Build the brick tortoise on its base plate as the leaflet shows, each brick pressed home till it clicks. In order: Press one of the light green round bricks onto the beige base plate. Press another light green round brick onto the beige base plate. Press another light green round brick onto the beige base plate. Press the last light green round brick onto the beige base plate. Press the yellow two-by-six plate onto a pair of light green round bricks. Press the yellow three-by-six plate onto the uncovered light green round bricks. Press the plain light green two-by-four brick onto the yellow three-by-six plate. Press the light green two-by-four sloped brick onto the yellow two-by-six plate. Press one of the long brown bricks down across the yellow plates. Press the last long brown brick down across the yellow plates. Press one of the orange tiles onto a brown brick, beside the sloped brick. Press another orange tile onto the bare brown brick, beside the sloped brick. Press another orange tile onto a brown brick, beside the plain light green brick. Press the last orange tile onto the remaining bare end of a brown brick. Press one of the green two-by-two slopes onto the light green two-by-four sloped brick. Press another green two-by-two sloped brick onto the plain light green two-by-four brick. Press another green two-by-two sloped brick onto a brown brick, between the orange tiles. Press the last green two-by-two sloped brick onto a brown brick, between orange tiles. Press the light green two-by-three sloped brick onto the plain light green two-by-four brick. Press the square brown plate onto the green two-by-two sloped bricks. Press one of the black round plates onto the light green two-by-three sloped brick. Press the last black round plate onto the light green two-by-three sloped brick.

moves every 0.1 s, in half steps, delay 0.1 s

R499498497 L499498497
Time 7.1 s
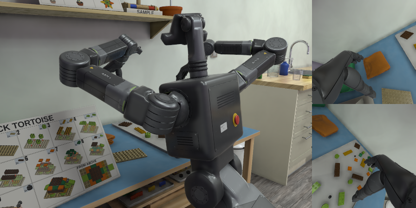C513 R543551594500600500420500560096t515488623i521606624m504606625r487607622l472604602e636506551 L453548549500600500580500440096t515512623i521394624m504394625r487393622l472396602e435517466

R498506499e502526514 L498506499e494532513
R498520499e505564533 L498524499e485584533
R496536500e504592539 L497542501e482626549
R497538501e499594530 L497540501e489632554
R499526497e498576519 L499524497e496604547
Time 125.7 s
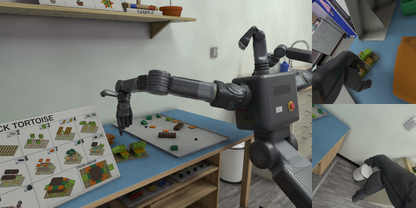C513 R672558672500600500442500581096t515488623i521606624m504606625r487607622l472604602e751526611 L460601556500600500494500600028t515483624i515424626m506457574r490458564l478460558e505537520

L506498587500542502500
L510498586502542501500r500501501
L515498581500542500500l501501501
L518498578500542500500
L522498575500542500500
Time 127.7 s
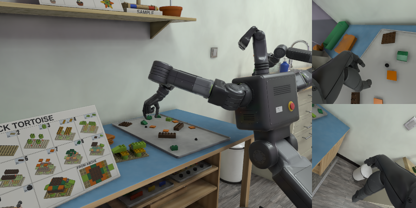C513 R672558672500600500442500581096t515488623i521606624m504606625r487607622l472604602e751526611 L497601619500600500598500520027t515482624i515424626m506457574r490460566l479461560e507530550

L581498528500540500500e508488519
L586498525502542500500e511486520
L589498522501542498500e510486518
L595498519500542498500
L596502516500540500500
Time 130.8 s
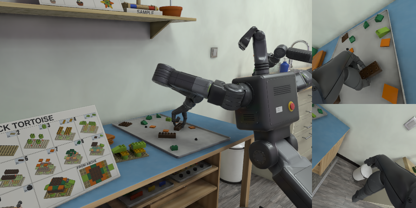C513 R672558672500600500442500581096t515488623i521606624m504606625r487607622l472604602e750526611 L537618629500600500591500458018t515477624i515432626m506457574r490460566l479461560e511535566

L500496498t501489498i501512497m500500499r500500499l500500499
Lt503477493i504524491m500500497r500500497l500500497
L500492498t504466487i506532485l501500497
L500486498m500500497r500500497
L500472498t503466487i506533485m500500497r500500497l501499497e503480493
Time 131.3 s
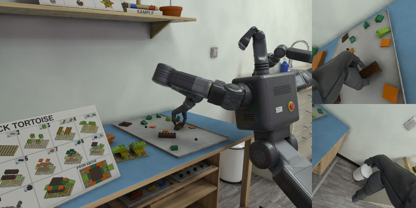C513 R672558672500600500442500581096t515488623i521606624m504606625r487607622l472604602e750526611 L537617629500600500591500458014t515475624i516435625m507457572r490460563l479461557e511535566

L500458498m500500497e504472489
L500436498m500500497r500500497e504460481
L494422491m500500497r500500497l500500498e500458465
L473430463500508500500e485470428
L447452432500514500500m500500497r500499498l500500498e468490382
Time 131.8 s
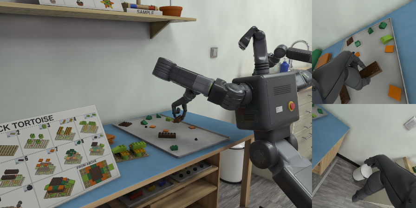C513 R672558672500600500442500581096t515488623i521606624m504606625r487607622l472604602e751526611 L536604628500600500591500458014t515475624i515435625m507456567r490460559l479460553e512527562

L428476410500520500500e465510352
L422492405500520500500e470530339
L424498405500522500500m500499498r499499499l500499499e481558332
L424500405500522500500e496578326
L424500403500522500500e515592326
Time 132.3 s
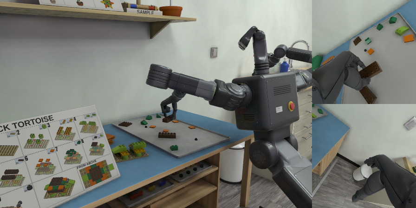C513 R672558672500600500442500581096t515488623i521606624m504606625r487607622l472604602e751526611 L519600607500600500582500443014t515475624i515435625m507456564r490459557l479460552e505531527

L422498403500522500500m500499499r500499499l500499499e533596336
L422498403500522500500
L422500403500522500500
L424500405500522500500t504467487r500498499
L422498405499522502500
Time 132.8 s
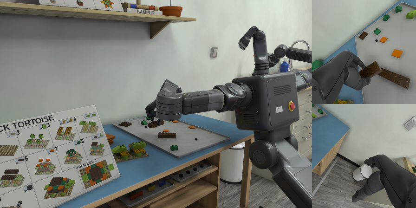C513 R672558672500600500442500581096t515488623i521606624m504606625r487607622l472604602e751526611 L500599583501600501571500429015t515475624i515435625m507455563r490458556l478458551e514554489

L422500405499522502500e564560432
L423500407498522500500e554554450
L425500407500522500500
L425498407498522500500
L425500409498522500500
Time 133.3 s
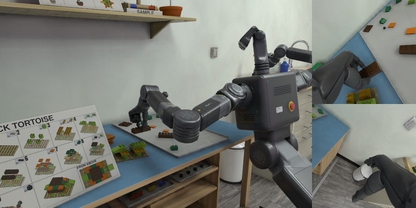C513 R672558672500600500442500581096t515488623i521606624m504606625r487607622l472604602e751526611 L481599560500600501557500418015t515475624i515435625m507455563r490457556l478458551e529568473

L428504414498520500500e513514493
L440516430500518502500e509514496
L457528446500514502500e506512499
L477536471
L489534490498502500500
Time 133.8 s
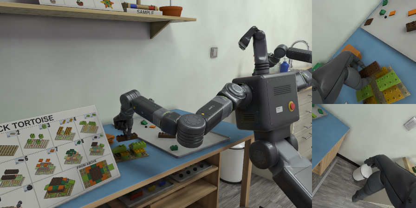C513 R672558672500600500442500581096t515488623i521606624m504606625r487607622l472604602e751526611 L467603542500600501544501410015t515475624i515435625m507455563r490457556l478458551e533572471

L498522500
hold
hold
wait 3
L501498506
hold
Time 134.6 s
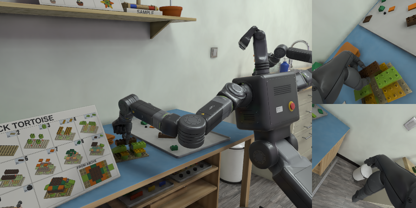C513 R672558672500600500442500581096t515488623i521606624m504606625r487607622l472604602e751526611 L466607541500600500544500410015t515475624i515435625m507455563r490457556l478458551e533572470

hold
hold
L501504498
L503510493
L504510493
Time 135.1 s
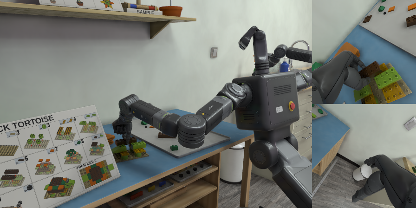C513 R672558672500600500442500581096t515488623i521606624m504606625r487607622l472604602e751526611 L467608541500600500544500410015t515475624i515435625m507455563r490457556l478458551e533572470

L503506497
L500504500
L499506502
L499508502
L500510502
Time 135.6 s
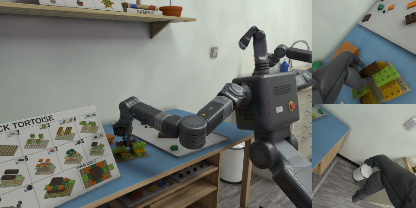C513 R672558672500600500442500581096t515488623i521606624m504606625r487607622l472604602e751526611 L467610541500600500544500410015t515475624i515435625m507455563r490457556l478458551e534572470

L500512502
L500516502
L500520502
L500524500
hold
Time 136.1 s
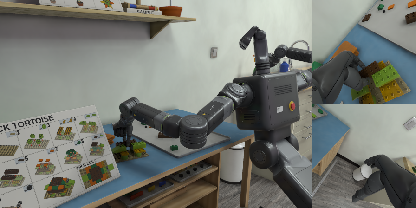C513 R672558672500600500442500581096t515488623i521606624m504606625r487607622l472604602e751526611 L467611541499600501544501410015t515475624i515436625m507455562r490457556l478458551e534572470

hold
hold
L502522500498500500500t505463486i507535483
L502524501497500503500t505461484i508537481
hold
L502522500
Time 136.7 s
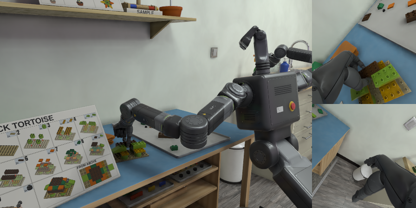C513 R672558672500600500442500581096t515488623i521606624m504606625r487607622l472604602e751526611 L467611541498600500544501410015t514476624i515436625m507455562r490457556l478458551e534572469

hold
hold
L502524500496500499500e504508499
L502528501494500499500
L502528501494500499500
hold
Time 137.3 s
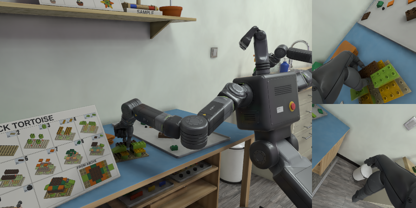C513 R672558672500600500442500581096t515488623i521606624m504606625r487607622l472604602e750526611 L467612541496600498544500410015t514476624i515436625m507455562r490457556l478458551e534573470

hold
L501510498t504469490i506529488
L501500498t501489498i502510497
L501498498t500501500i500499500
L500496500t500501500
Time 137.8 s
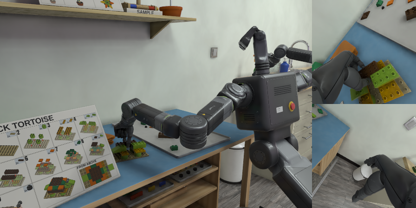C513 R672558672500600500442500581096t515488623i521606624m504606625r487607622l472604602e751526611 L467612541497600497544499410017t514477624i515435625m507455562r490457556l478458551e534572470

L500488500t500502500i500499500
L500478500t500502500i500499500
L500472502t500504500i500495500m500501502r500501501l500501501
L500474502t501506500i500490500m500501505r500501502
L500480502t501504500m500501506r500502506l500501504
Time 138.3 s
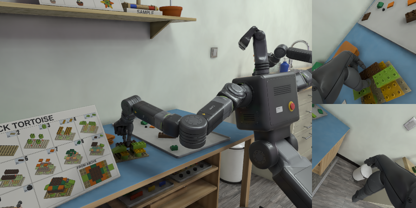C513 R672558672500600500442500581096t515488623i521606624m504606625r487607622l472604602e751526610 L467608541497600497544499410023t514481624i515431625m507455563r490457556l478459551e534572470

L500488502t501495500i500503500m499501510r500502510l501502508
L503484503503500497500t500487500i500511500r500502508
L505478505507500494500t500486500l501501505e497508505
L505482505507500494500t500488500i501512500
L503494503t501490500
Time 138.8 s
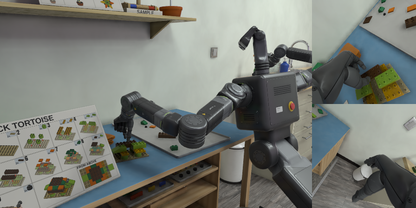C513 R672558672500600500442500581096t515488623i521606624m504606625r487607622l472604602e751526611 L468604542499600500544500410009t515470624i515436625m506457574r490460566l479461559e534572470

L500502502t501492498i501509498m500500499r500500499l500500499
Lt501500500i500502500m501500500r499500500l500500501
L500502500t500499500i500501500r500500501l500500501
L500502502t501487496i502513496m500500499r500500499l500500499
L500504502t499500500i500501500m499500500r501500500l501500500
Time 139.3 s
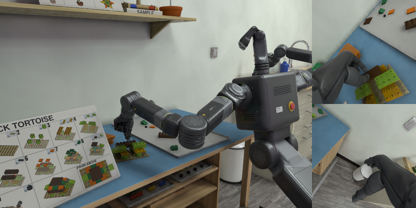C513 R672558672500600500442500581096t515488623i521606624m504606625r487607622l472604602e751526611 L468604541500600500544500410000t516465624i516443625m507457574r490460566l479461560e534572470

Lt500495499i501504499r500500499l500500499
L500502502t500493498i501507498m500500497r500500497l501500497
L499502502t500499500i500501500m500500501r499500500l500500501
L500508502t500497499i500504499m501500497r500500497l500499498
L500512502t500503501i499495501m500500502r500500502l500500502
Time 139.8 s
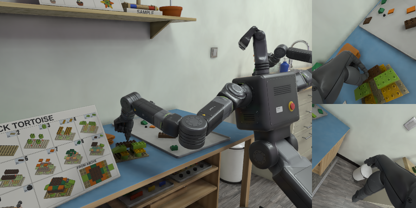C513 R672558672500600500442500581096t515488623i521606624m504606625r487607622l472604602e751526611 L468605542500600500544500410000t515460623i517448624m506457573r490460564l479461558e534573470

L500514500i499496501
L500514500
L500518500t500502501
L500524500t500503501
L498528500
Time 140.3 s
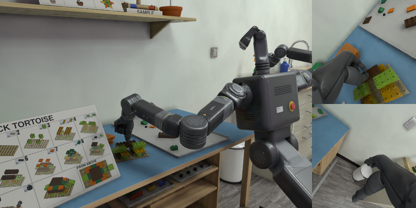C513 R672558672500600500442500581096t515488623i521606624m504606625r487607622l472604602e751526611 L468606542499600501544501410000t515461623i516444625m506457574r490460566l479461559e534573470

L498534500t500504501
Lt500504502
hold
Lt501503502
L499536496
